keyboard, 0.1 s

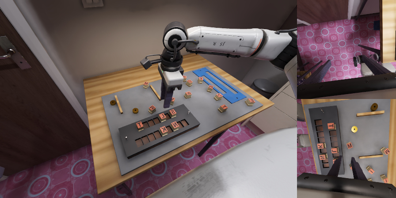R 71 379 342, 0 100 -1, -18 1 98, 38. L -418 320 34, 0 100 0, 90 0 43, 128. Base. Head -25 47. Camera 460, 0 73 68, 100 0 0

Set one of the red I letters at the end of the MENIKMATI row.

R> d5 w22 e5
